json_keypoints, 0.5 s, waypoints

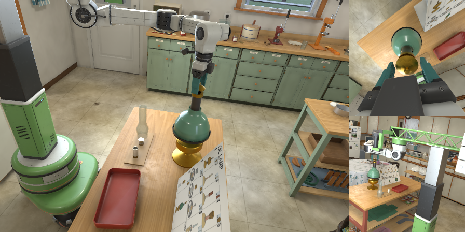R 874 -229 410, 0 0 -100, -40 -91 0, 70. Base. Camera 782 -1097 840, 0 83 -56, 99 6 9
{"arm": {"points": [874.1, -229.1, 530.5, 892.6, -188.4, 410.4, 856.4, -270.4, 410.5]}, "base": [0.0, 0.0, 0.000]}

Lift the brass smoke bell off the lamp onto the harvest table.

{"arm": {"points": [874.5, -229.1, 534.6, 889.1, -197.1, 414.6, 860.6, -261.6, 414.6]}, "base": [0.2, 0.1, 0.000]}
